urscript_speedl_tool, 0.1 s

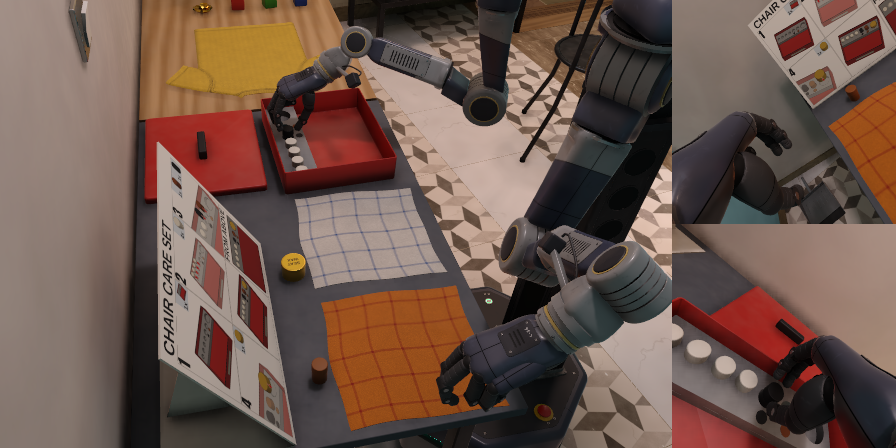R -86 790 1166, -22 97 -6, -94 -23 -24, 26, tips 15 24 125, 25 66 126, 7 64 125, -11 43 56, -22 42 51. L 194 682 425, -10 99 -2, 97 11 20, 46, tips 15 -16 125, 24 -77 126, 7 -77 125, -10 -40 66, -21 -39 60. Base. Camera 1633, 2 69 73, 100 -3 0

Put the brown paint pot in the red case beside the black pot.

speedl(in_tool([0.092, 0.049, -0.155, 0.00, 0.00, 0.00]), a=5) # right
rq_move(135) # right
set_thumb([0.000, -0.014, 0.000]) # right
set_index([-0.005, 0.025, 0.000]) # right
set_middle([0.000, 0.026, 0.000]) # right
set_ring([0.000, -0.006, 0.021]) # right
set_little([0.000, -0.001, 0.016]) # right
speedl(in_tool([0.000, 0.000, 0.000, 0.00, 0.00, 0.00]), a=5) # left
rq_move(133) # left
set_thumb([0.000, 0.000, 0.000]) # left
set_index([0.000, 0.000, 0.000]) # left
set_middle([0.000, 0.000, 0.000]) # left
set_ring([0.000, 0.000, 0.000]) # left
set_little([0.000, 0.000, 0.000]) # left
set_base([0.000, 0.000, 0.00])
